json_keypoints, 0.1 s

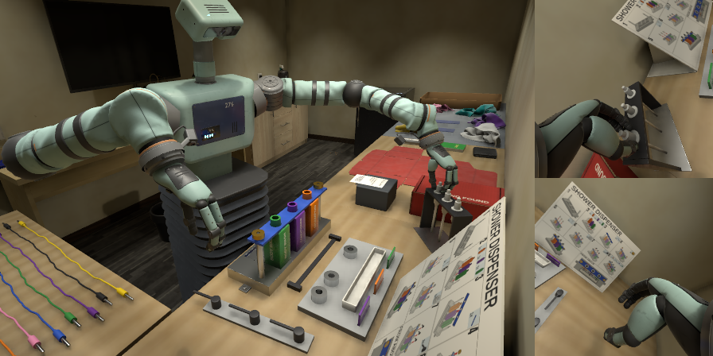R 566 -332 282, 1 1 -100, 100 8 1, 42, tips 13 12 104, 20 67 105, 5 67 105. L 641 347 152, 0 0 -100, -98 21 0, 15, tips 13 -26 105, 20 -54 105, 5 -52 106. Base. Camera 943 -502 544, -72 57 -40, 64 76 -6
{"right": {"points": [565.1, -333.4, 402.3, 534.9, -334.3, 282.1, 597.1, -329.0, 282.6], "thumb": [12.6, 11.8, 104.3], "index": [19.9, 66.8, 105.0], "middle": [5.2, 67.0, 105.1]}, "left": {"points": [641.6, 347.0, 272.5, 624.4, 350.7, 152.5, 658.4, 343.4, 152.4], "thumb": [12.6, -25.7, 104.7], "index": [19.8, -53.8, 105.3], "middle": [5.2, -52.3, 105.6]}, "base": [0.0, 0.0, 0.000]}

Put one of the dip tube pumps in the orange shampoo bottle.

{"right": {"points": [565.2, -333.6, 402.2, 535.0, -334.5, 282.0, 597.1, -329.2, 282.5], "thumb": [12.8, 11.2, 104.3], "index": [19.9, 66.7, 105.0]}, "left": {"points": [641.7, 346.9, 272.8, 629.1, 349.6, 152.8, 654.0, 344.3, 152.8], "thumb": [12.6, -30.7, 104.7], "index": [19.8, -48.8, 105.3], "middle": [5.2, -46.3, 105.6]}, "base": [-0.1, 0.0, 0.000]}
